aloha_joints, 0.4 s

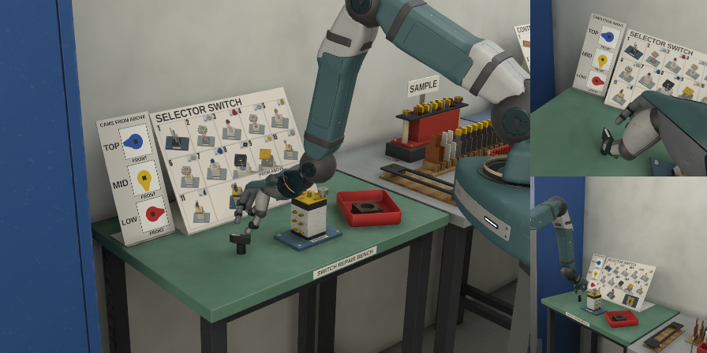R joints 44 54 115 -39 34, 489 -374 71, 45 4 -89, 32 -94 12, 21, tips 15 22 124, 15 72 125, 6 44 74. Torso joints 778. Base. Camera 698 1120 757, -16 -92 -36, -99 17 0
[0.773, 0.950, 2.002, -0.685, 0.596, 0.22, 0.015, 0.022, 0.124, 0.015, 0.072, 0.125, 0.006, 0.044, 0.074, 0.778, 0.000, 0.000, 0.000]

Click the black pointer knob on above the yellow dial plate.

[0.743, 0.913, 1.945, -0.506, 0.100, 0.22, 0.015, 0.022, 0.124, 0.015, 0.072, 0.125, 0.006, 0.044, 0.074, 0.778, 0.000, 0.000, 0.000]
